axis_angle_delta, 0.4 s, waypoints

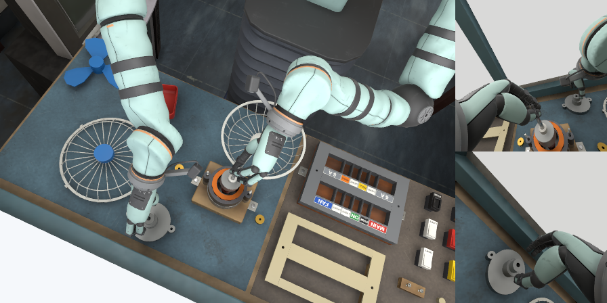R 645 -148 83, -1 0 -100, 100 -3 -1, 45, tips 12 10 104, 20 68 106, 5 68 105. L 510 -13 192, 24 -42 -88, -93 -35 -9, 0, tips 14 -34 104, 20 -43 105, 5 -47 105. Base. Camera 714 -15 756, -38 -5 -93, -38 92 11

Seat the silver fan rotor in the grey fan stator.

right position: 0.0 0.0 0.0; thumb: 0.0 0.0 0.0; index: 0.0 0.0 0.0; middle: 0.0 0.0 0.0
left position: 0.1 0.0 -0.9; thumb: 0.0 -1.1 -0.4; index: -0.1 0.2 -0.1; middle: 0.0 0.7 -0.4
base: 0.0 0.0 0.0
